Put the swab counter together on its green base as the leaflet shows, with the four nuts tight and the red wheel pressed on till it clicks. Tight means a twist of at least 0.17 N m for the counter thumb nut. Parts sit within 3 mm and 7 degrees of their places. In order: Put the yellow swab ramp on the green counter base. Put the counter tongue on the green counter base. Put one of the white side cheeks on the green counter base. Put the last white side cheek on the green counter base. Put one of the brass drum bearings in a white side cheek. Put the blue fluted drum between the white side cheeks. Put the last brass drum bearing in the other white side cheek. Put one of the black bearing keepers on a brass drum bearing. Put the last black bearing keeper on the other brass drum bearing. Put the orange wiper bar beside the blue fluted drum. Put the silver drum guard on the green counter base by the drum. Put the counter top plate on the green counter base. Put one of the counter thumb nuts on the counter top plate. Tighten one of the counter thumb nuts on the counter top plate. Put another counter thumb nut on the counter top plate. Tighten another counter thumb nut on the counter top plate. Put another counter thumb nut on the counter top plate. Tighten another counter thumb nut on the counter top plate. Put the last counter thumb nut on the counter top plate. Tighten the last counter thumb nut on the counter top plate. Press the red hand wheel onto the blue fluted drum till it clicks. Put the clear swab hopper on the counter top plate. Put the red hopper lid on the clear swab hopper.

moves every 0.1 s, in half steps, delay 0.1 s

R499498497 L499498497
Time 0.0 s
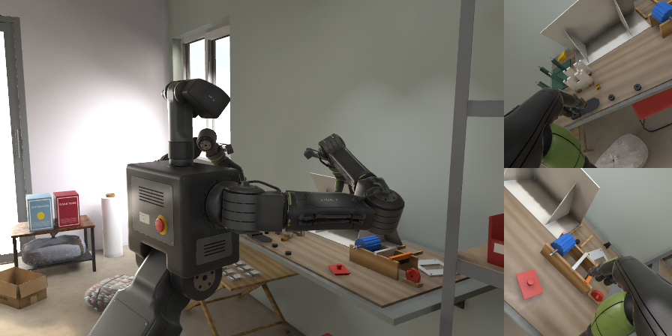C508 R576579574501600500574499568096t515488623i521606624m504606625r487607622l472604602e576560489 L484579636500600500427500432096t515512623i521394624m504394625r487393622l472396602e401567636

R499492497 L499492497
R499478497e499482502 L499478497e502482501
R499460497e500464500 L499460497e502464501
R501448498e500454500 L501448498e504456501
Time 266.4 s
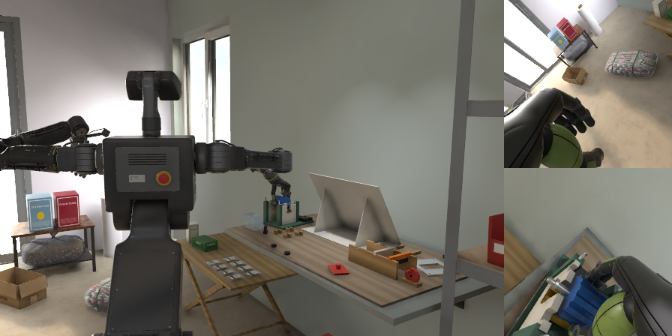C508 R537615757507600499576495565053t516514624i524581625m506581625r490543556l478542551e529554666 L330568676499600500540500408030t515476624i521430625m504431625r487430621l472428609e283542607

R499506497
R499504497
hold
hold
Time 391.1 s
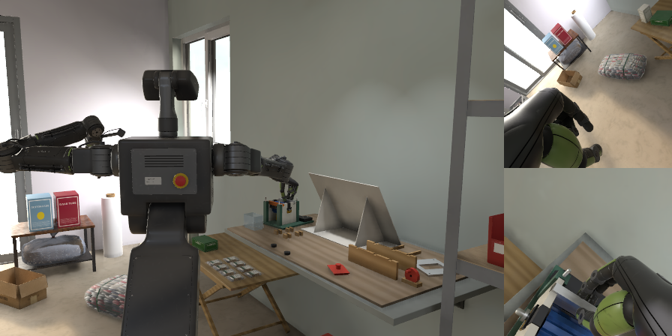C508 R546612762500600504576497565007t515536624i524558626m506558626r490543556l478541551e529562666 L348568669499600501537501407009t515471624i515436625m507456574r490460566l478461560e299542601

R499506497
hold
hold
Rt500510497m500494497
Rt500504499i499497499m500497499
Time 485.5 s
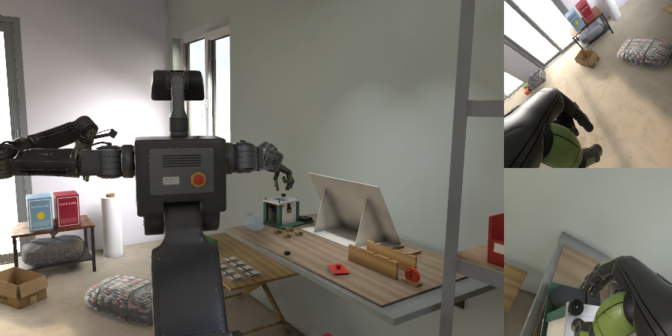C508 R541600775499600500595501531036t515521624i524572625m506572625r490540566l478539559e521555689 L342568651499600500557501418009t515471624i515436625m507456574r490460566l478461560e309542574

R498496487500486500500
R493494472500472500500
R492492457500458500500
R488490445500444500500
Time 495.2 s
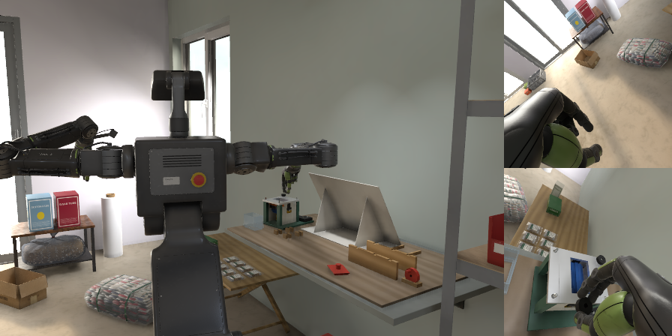C508 R544596738499600499485501599017t515530624i524561625m506563625r490543556l478541551e569545640 L342568651499600500557501418009t515471624i515436625m507456574r490460566l478461560e309542574

R550494573501560498500
R548494568499556496500
R539494552499544496500
R526496535499530497500
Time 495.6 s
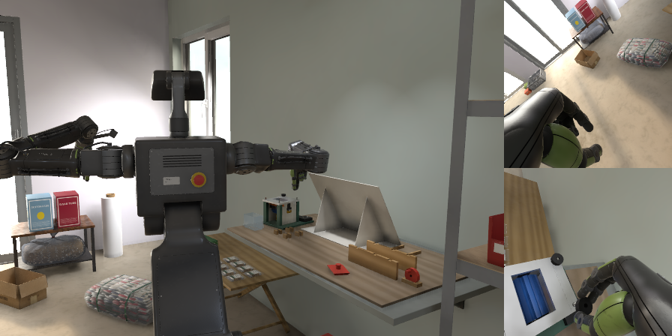C508 R555595753499600499526501596017t515530624i524561625m506563625r490543556l478541551e563551654 L342568651499600500557501418009t515471624i515436625m507456574r490460566l478461560e309542574

R514496516501516498500
hold
hold
hold
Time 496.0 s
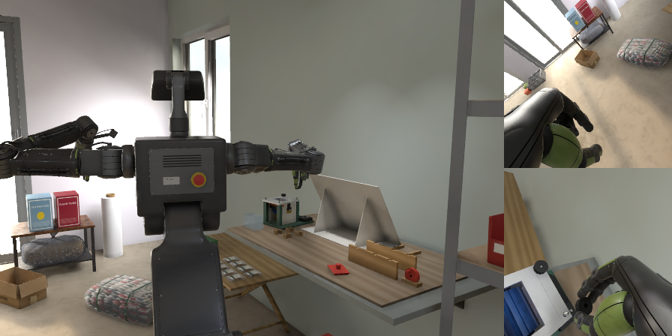C508 R557595757500600499536501593017t515530624i524561625m506563625r490543556l478541551e559553659 L342568651499600500557501418009t515471624i515436625m507456574r490460566l478461560e309542574

hold
hold
R499498496
hold
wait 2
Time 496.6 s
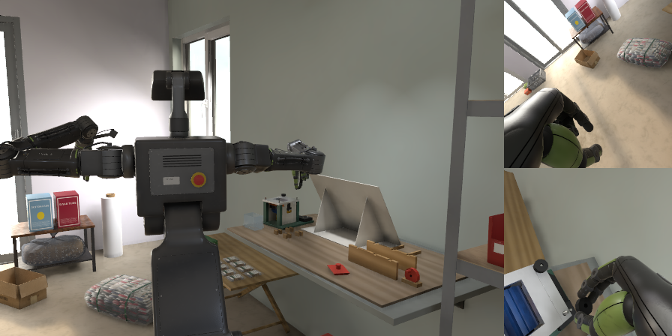C508 R557595756500600499536501593017t515530624i524561625m506563625r490543556l478541551e559553659 L342568651499600500557501418009t515471624i515436625m507456574r490460566l478461560e309542574

R498514495501498498500t500514496i498492498
R496532494499498496500
R496536494499498496500
R497530497501496496500
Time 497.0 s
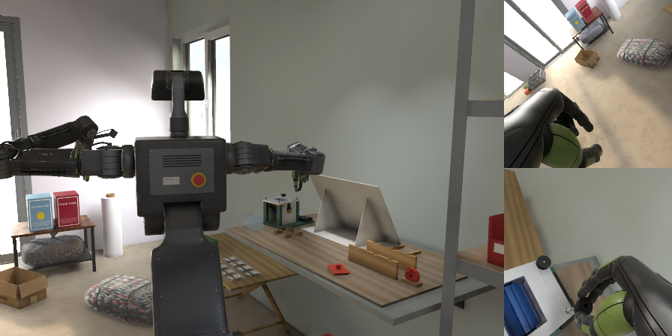C508 R557598756502600499535500594017t514530624i524561625m506563625r490543556l478541551e560554658 L342568651499600500557501418009t515471624i515436625m507456574r490460566l478461560e309542574

R499516497
R499504497
hold
hold
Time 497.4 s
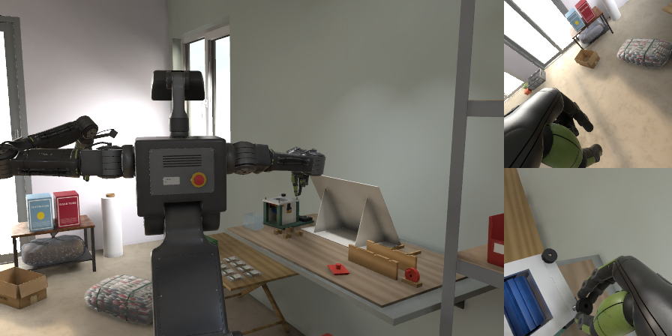C508 R557603756503600500533499594017t514530624i524561626m506563625r490543556l478541551e560555658 L342568651499600500557501418009t515471624i515436625m507456574r490460566l478461560e309542574

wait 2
R498500499
R497506501
R499510502501500503500
R499508502e499496502
R498508499
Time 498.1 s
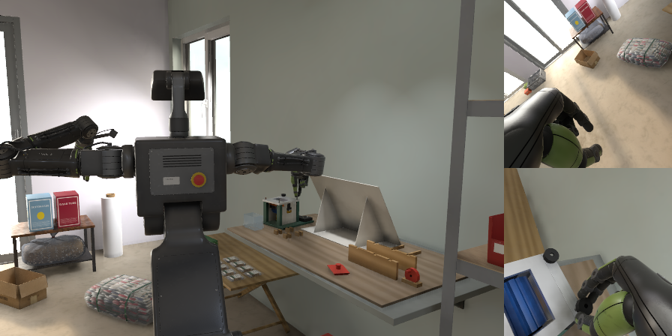C508 R557605756502600500533499594017t514530624i524561626m506563625r490543556l478541551e560555658 L342568651499600500557501418009t515471624i515436625m507456574r490460566l478461560e309542574

R499508497
R499508496
hold
hold
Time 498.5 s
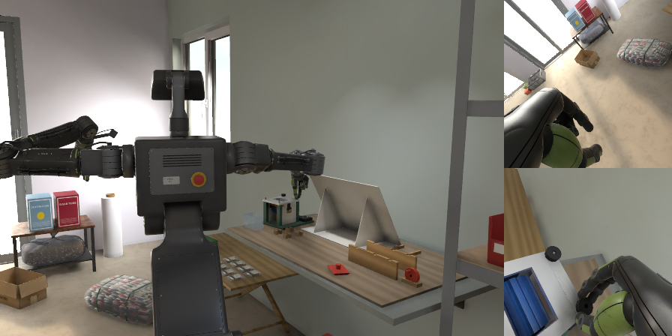C508 R557607756502600500534499594017t514530624i524561626m506563625r490543556l478541551e560555658 L342568651499600500557501418009t515471624i515436625m507456574r490460566l478461560e309542574

Rt502512497i499493498m500493497
Rt501505499i500497499m500497499
Rt500499500i500501500m500501500
Rt500497500i500503500m500503500
Rt500495500i499505500m500505500
Rt501493500i500509500m500507500r500498503l500499502
Rt501496500i500507500m500505500r500499503l501498505
R500498500m500502500r500498507l500499504
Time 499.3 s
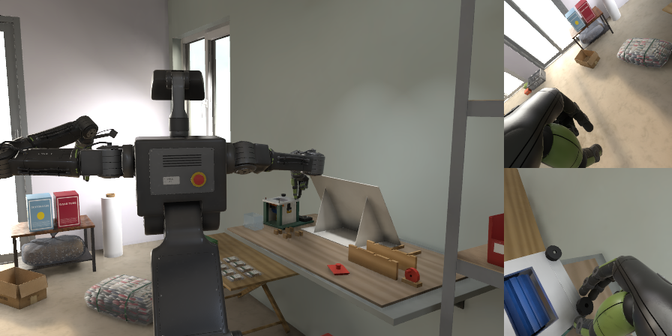C508 R557607756502600500533499594030t514524624i524568626m506570625r490542557l478541552e560555658 L342568651499600500557501418009t515471624i515436625m507456574r490460566l478461560e309542574

Rr500500504
R498498512r500499502l500500502
R497496526499500504500r500500502
R495498530
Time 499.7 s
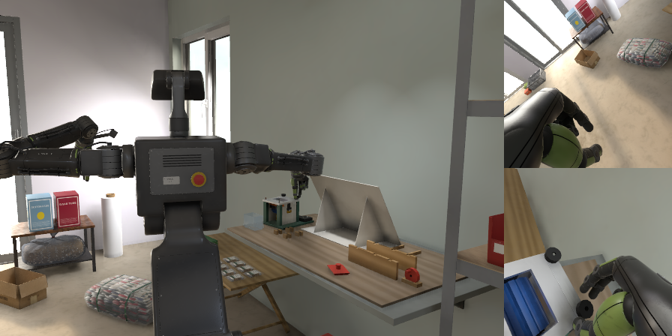C508 R556607758502600500533500594033t514523624i524571626m506571625r490541562l478540556e559555659 L342568651499600500557501418009t515471624i515436625m507456574r490460566l478461560e309542574

R499498527t501503500r500500502l500500502
R506496525r500500502
R515498523t500510499
R524498515t498511499l501500501
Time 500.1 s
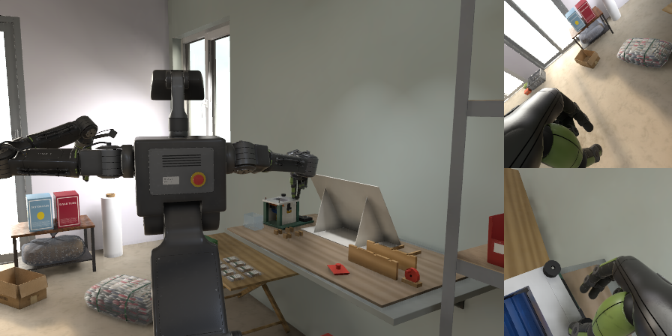C508 R556607764500600499533501594039t518517625i524571626m506571625r490541565l478540558e554557665 L342568651499600500557501418009t515471624i515436625m507456574r490460566l478461560e309542574

R533498503t496510498r500499501
R534498489t494507499
R528498476t493503499l500499501
R513500471t494497500
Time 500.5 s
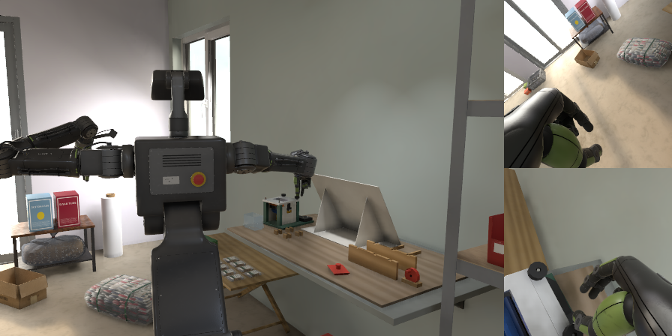C508 R561607765500600499534501594024t517532623i524571626m506571625r490540566l479540559e553557666 L342568651499600500557501418009t515471624i515436625m507456574r490460566l478461560e309542574

R500498470t496493501
R488498474t498491502
R480500480t500489502
R474498489t503491502
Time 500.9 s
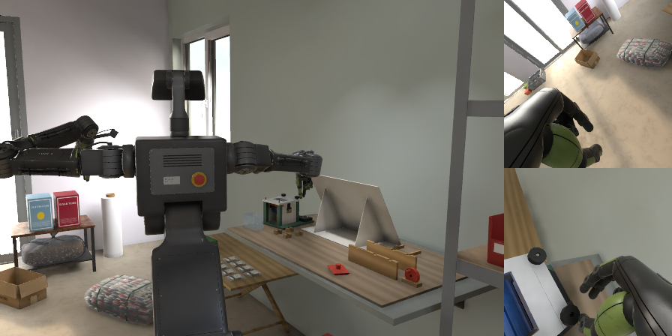C508 R562607759501600499534500594027t509529623i524571626m506571625r490540566l478539560e557556661 L342568651499600500556501417009t515471624i515436625m507456574r490460566l478461560e309542574

R473498499502500501500t505492501
R475496510t507495501
R477496517t508499501
R487496523t508503500
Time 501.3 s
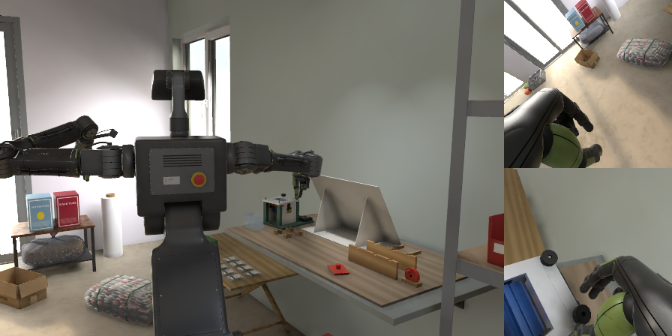C508 R557607760500600500534500594040t511516625i524571626m506571625r490540566l478539560e557556661 L342568651499600500557501417009t515471624i515436625m507456574r490460566l478461560e309542574

R498498525t507507500
R511498523t503508499
R519498518t500508499
R526498505t497507499
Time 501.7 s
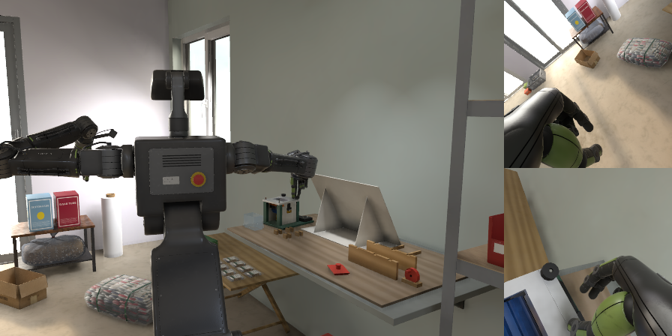C508 R557607765500600500533500594035t521521625i524571626m506571625r490540566l478539560e554558665 L342568651499600500557501418009t515471624i515436625m507456574r490460566l478461560e309542574

R530498494t495505499
R528498480t493502500
R521498471t492498500
R505500468t492494501
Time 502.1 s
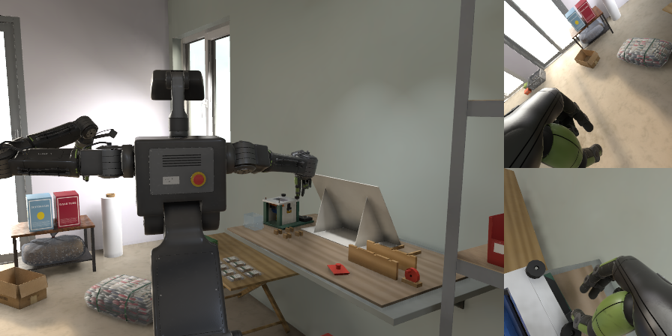C508 R562607764500600501534499594023t519532623i524571626m506571625r490540566l478539560e554558665 L342568651499600500557501418009t515471624i515436625m507456574r490460566l478461560e309542574

R494500470t494490502
R483500477t496487502
R474500484t500487502
R470498494t502491501
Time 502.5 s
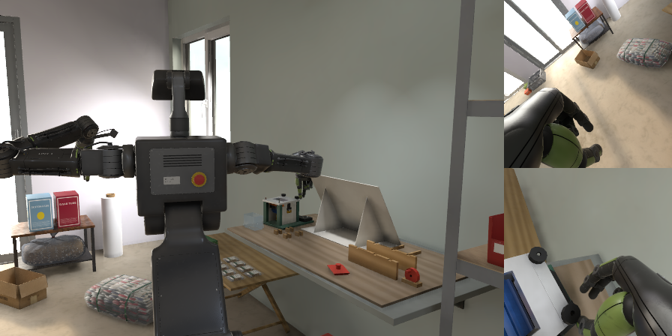C508 R561607759500600500534500594031t509525624i524571626m506571625r490540566l478539560e558557660 L342568651499600500556501417009t515471624i515436625m507456574r490460566l478461560e309542574

R473498503t505495501
R478498513t505499501
R489498519t505502500
R498496523t504505500
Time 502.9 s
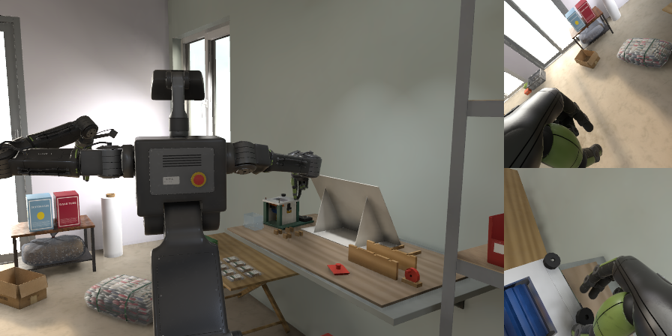C508 R556607761500600500534500594041t514515625i524571626m506571625r490540566l478539560e557557661 L342568651499600500557501418009t515471624i515436625m507456574r490460566l478461560e309542574

R506496524t502507500
R517498519t501510499
R528498510t499511499
R531498496t496510498
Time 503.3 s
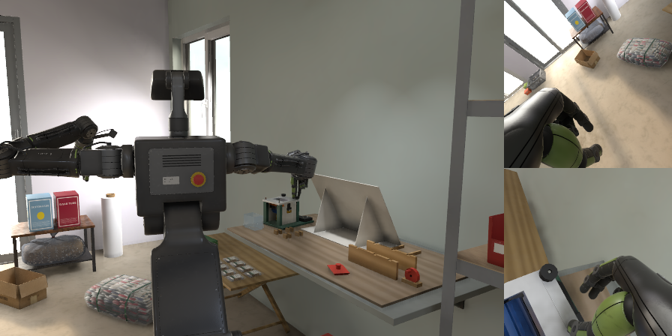C508 R557607765500600500533500594037t520519625i524571626m506571625r490540566l478539560e553558666 L342568651499600500557501418009t515471624i515436625m507456574r490460566l478461560e309542574

R533498484t493508499e513488492
R526498475t491503499
R513500469t491497500
R499500468t493493501
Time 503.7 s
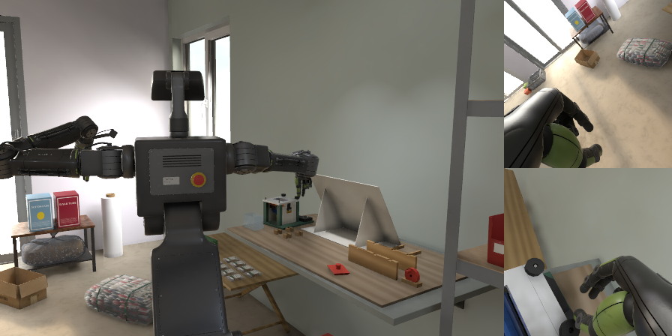C508 R562607763500600501534499594022t516534622i524571626m506571625r490540566l478539560e555557664 L342568651499600500557501418009t515471624i515436625m507456574r490460566l478461560e309542574

R489500473t496489502
R477500475t499488503
R469500474t502488502
R473500480t505490502
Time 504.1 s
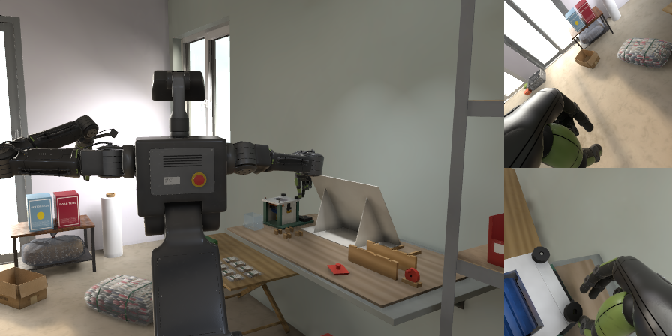C508 R560607758500600500534500594031t508525624i524571626m506571625r490540566l478539560e559556660 L342568651499600500556501417009t515471624i515436625m507456574r490460566l478461560e309542574

Rt505495501
Rt503501500
Rt502504500
Rt501504499
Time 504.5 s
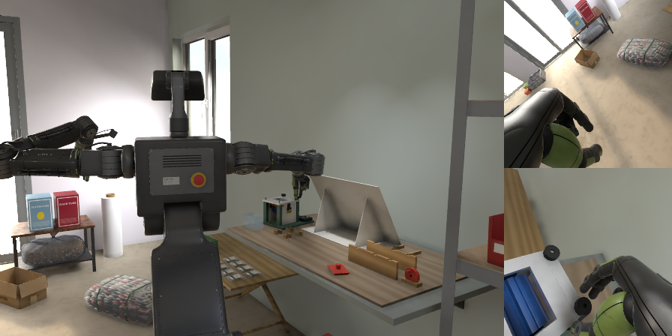C508 R557607756500600500534500594036t514520625i524571626m506571625r490540566l478539560e560555658 L342568651499600500557501418009t515471624i515436625m507456574r490460566l478461560e309542574

hold
R498496499
R498494499
hold
hold
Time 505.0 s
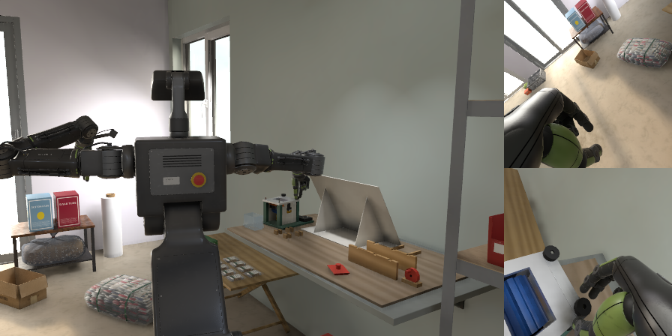C508 R557607756500600500534500594033t515523624i524571626m506571625r490540566l478539560e560555658 L342568651499600500557501418009t515471624i515436625m507456574r490460566l478461560e309542574

hold
R494498511
R489498524
R490498528
R495498526500500500500t501503500
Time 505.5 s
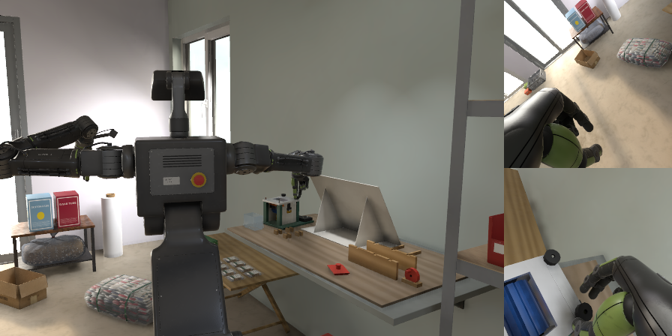C508 R556607759500600500534500594035t515521624i524571626m506571625r490540566l478539560e558556661 L342568651499600500557501418009t515471624i515436625m507456574r490460566l478461560e309542574

R504498525t501507500
R513498522t500509500
R523498513t498510499
R531498503t496509499
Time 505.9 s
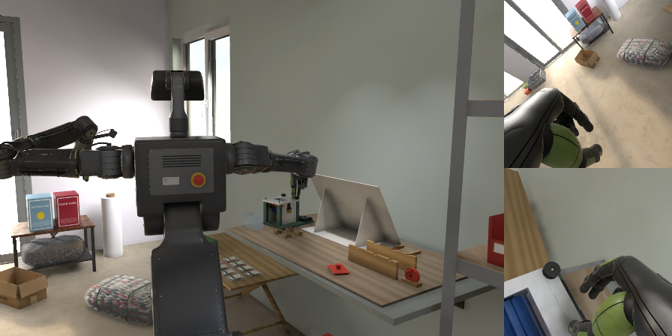C508 R556607764500600500533500594036t518519625i524571626m506571625r490540566l478539560e554558666 L342568651499600500557501418009t515471624i515436625m507456574r490460566l478461560e309542574

R533498491
R528498480t492502499
R516500472t493497500
R505500470t495493501
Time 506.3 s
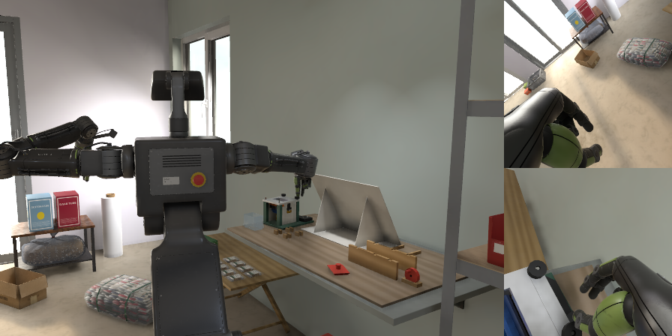C508 R561607764500600500534500594023t517532623i524571626m506571625r490540566l478539560e554557665 L342568651499600500557501418009t515471624i515436625m507456574r490460566l478461560e309542574

R492500474t497491501
R482500479t499489502
R478498486t502491501
R475496493t504492501
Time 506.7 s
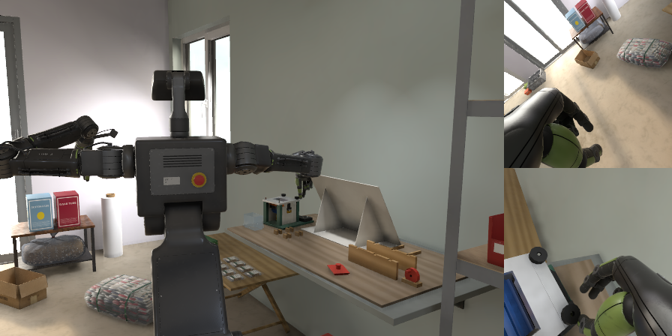C508 R561607759500600500534500594029t509527623i524571626m506571625r490540566l478539560e558556660 L342568651499600500556501417009t515471624i515436625m507456574r490460566l478461560e309542574

R475496504t506496501
R479496512t505499500
R487498519t505502500
R497498520t503504500
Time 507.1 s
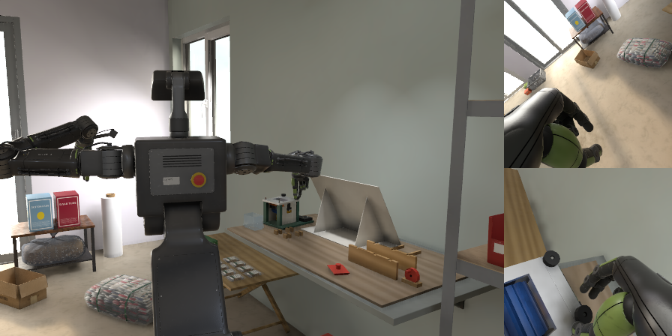C508 R556607759500600500533500594038t514518625i524571626m506571625r490540566l478539560e557557661 L342568651499600500557501418009t515471624i515436625m507456574r490460566l478461560e309542574

R505498521t502505500
R514496520t500507500
R521498514t498508499
R528498504t496508499
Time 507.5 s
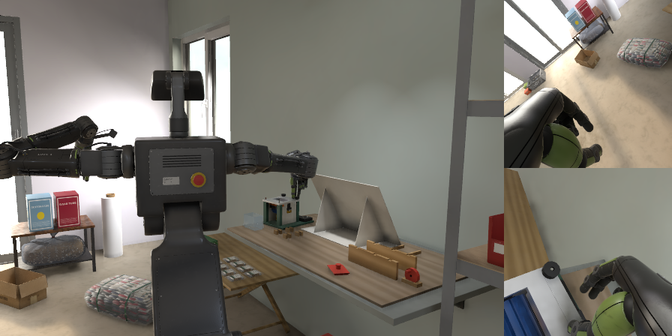C508 R556607764500600500533500594038t520518625i524571626m506571625r490540566l478539560e553558666 L342568651499600500557501418009t515471624i515436625m507456574r490460566l478461560e309542574

R531498490t494507499
R531498479t492503499
R521500471t490498500
R505500468t491493501
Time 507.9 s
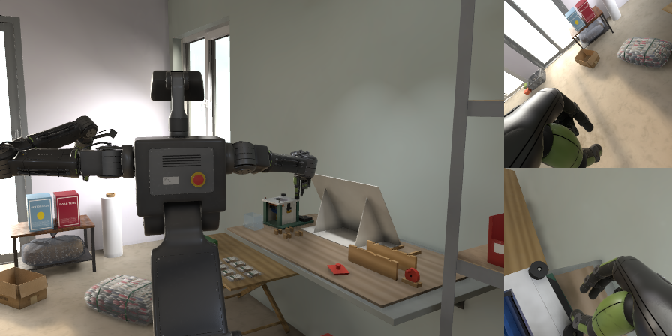C508 R561607764500600500534500594024t520532623i524571626m506571625r490540566l478539560e554558665 L342568651499600500557501418009t515471624i515436625m507456574r490460566l478461560e309542574

R491500471t494489502
R483500477t498489502
R478500486t501489501
R474496495t503493501
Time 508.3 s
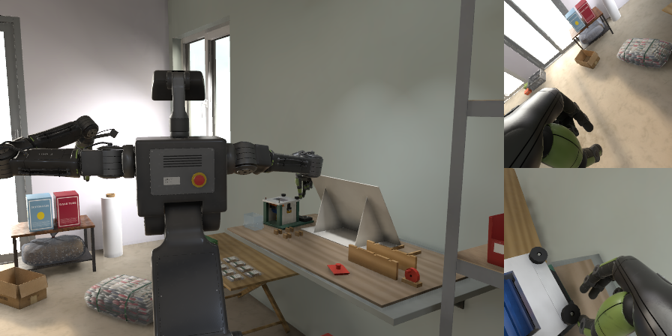C508 R561607759500600500534500594030t509526624i524571626m506571625r490540566l478539560e558557660 L342568651499600500556501417009t515471624i515436625m507456574r490460566l478461560e309542574

R475496504t505496501
R479498512
R488498517t504502500
R496496522t503504500
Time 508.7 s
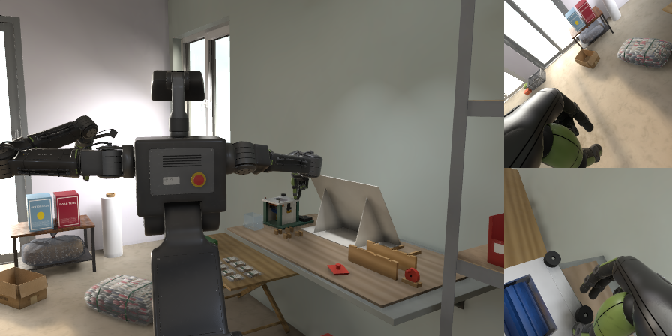C508 R556607760500600500533500594038t513517625i524571626m506571625r490540566l478539560e557557661 L342568651499600500557501418009t515471624i515436625m507456574r490460566l478461560e309542574

R505496523t502506499
R513498522t501507499
R524498515t499509499
R532498505t497508499
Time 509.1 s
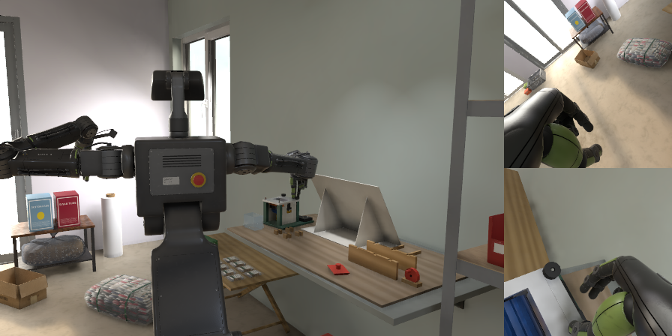C508 R556607765500600500533500594038t518518625i524571626m506571625r490540566l478539560e553559666 L342568651499600500557501418009t515471624i515436625m507456574r490460566l478461560e309542574

R534498489t495507499
R530498477t493502499
R517500470t494498500
R503500467t495494501e523488470
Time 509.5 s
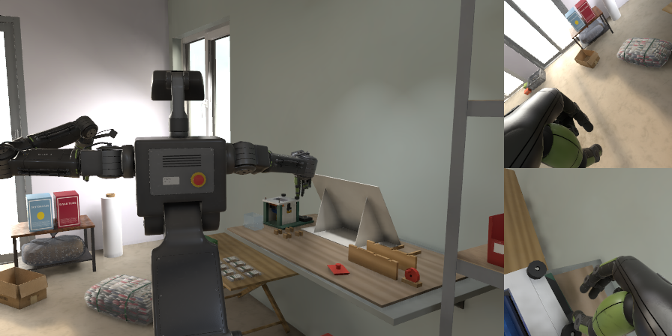C508 R562607764500600500534500594025t517531623i524571626m506571625r490540566l478539560e554558665 L342568651499600500557501418009t515471624i515436625m507456574r490460566l478461560e309542574

R491498471t497492502e520488473
R481498476t500491502e516490480
R474498478t501493501
R469496480t504495501
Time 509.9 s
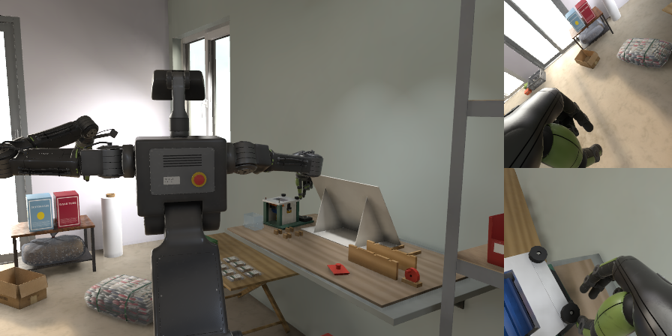C508 R561607759500600500534500594030t510525624i524571626m506571625r490540566l478539560e558556660 L342568651499600500556501417009t515471624i515436625m507456574r490460566l478461560e309542574

R481498487
R494498494t503501500
Rt501502500
hold
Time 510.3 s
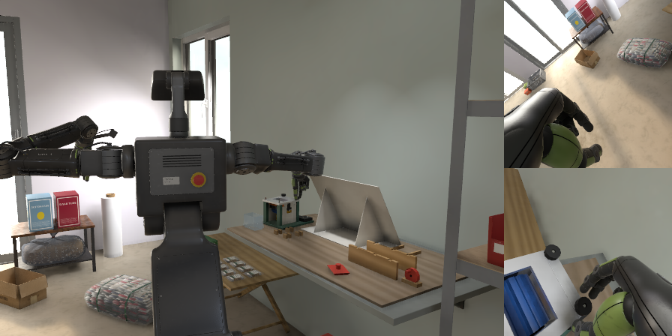C508 R557607756500600500534500594035t514521625i524571626m506571625r490540566l478539560e560555658 L342568651499600500557501418009t515471624i515436625m507456574r490460566l478461560e309542574

R499496502t500502500
R493496514
R488494528
R489496530
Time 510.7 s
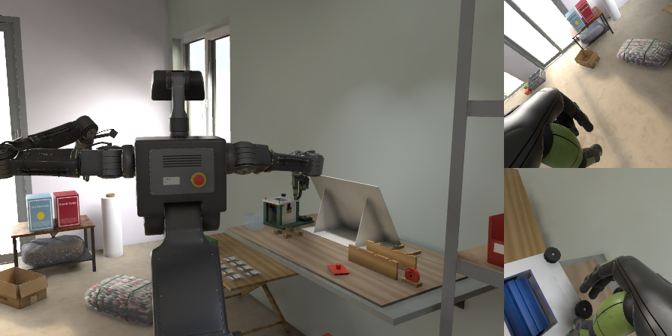C508 R556607758500600500533500594033t515523625i524571626m506571625r490540566l478539560e559556659 L342568651499600500557501418009t515471624i515436625m507456574r490460566l478461560e309542574

R497496526
R506498525t501505499
R515498523t500507499
R525498513t498508498
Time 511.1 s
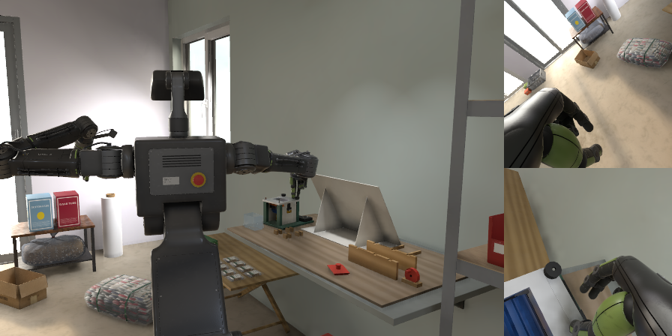C508 R556607764500600500533500594036t517519625i524571626m506571625r490540566l478539560e554558665 L342568651499600500557501418009t515471624i515436625m507456574r490460566l478461560e309542574

R531498503
R533498491t495503499
R529498479
R516498472t496498501
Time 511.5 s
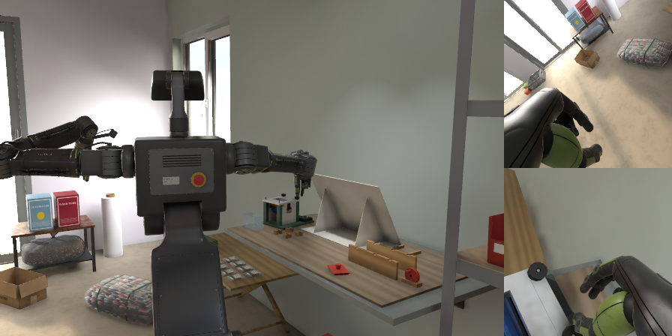C508 R561607765500600500534500594027t516529623i524571626m506571625r490540566l478539560e553558666 L342568651499600500557501418009t515471624i515436625m507456574r490460566l478461560e309542574

R502498471t497495501
R489498473t499494501
R480498478t501493501
R476498485499500502500t502494501
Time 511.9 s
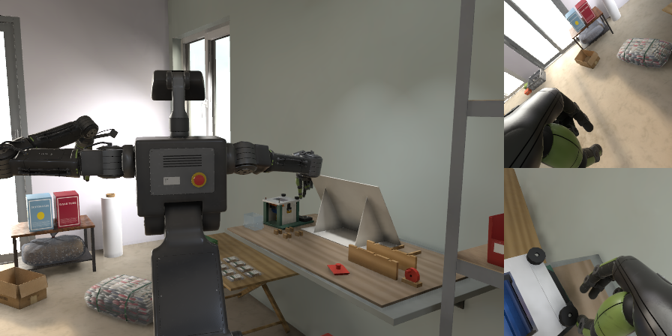C508 R562607759500600500534500594029t511527623i524571626m506571625r490540566l478539560e557557661 L342568651499600500556501417009t515471624i515436625m507456574r490460566l478461560e309542574

R472496494t504494501
R473496505t506497501
R476496515
R486496521t505502500
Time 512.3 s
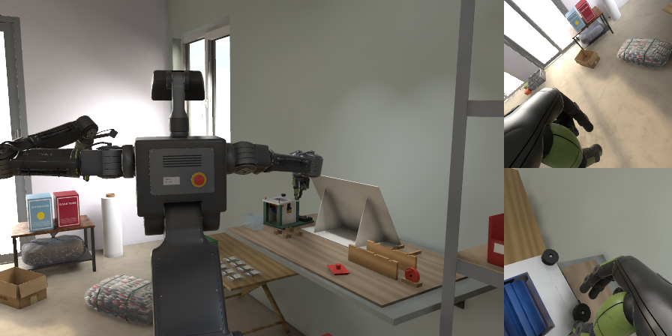C508 R557607759499600500534500594037t514519625i524571626m506571625r490540566l478539560e558557660 L342568651499600500557501418009t515471624i515436625m507456574r490460566l478461560e309542574

R496496524t503503500
R505498523t501504500
R514498520t499505500
R523498513t498505500
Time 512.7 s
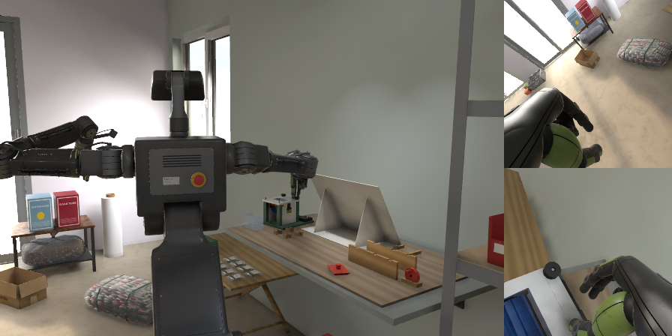C508 R556607764499600500534501594036t519520625i524571626m506571625r490540566l478539560e554558665 L342568651499600500557501418009t515471624i515436625m507456574r490460566l478461560e309542574

R529498502t496504499
R531498490t495503499
R529498479t493500499
R517500470t494497500
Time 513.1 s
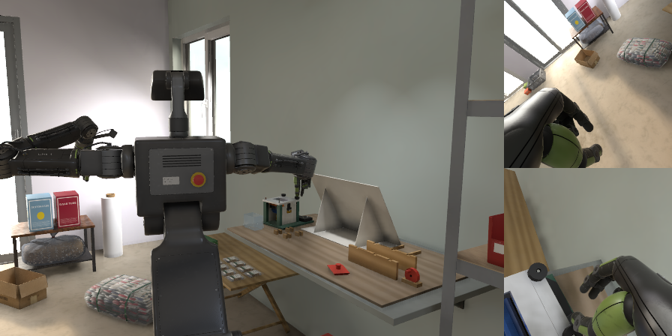C508 R561607765499600500534500594027t518529624i524571626m506571625r490540566l478539560e553558666 L342568651499600500557501418009t515471624i515436625m507456574r490460566l478461560e309542574

R503500467t495494501
R492498469t496490502
R482498474t498489502
R474498484t501491501
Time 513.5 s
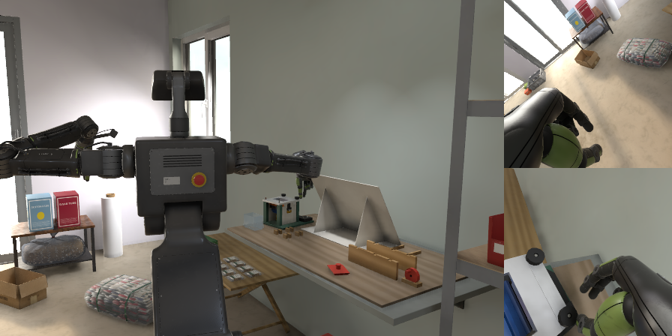C508 R562607759500600500534500594029t511527624i524571626m506571625r490540566l478539560e557557661 L342568651499600500556501417009t515471624i515436625m507456574r490460566l478461560e309542574

R472498494t503494501
R475496506t504497501
R478496513t504500500
R487498519t503502500
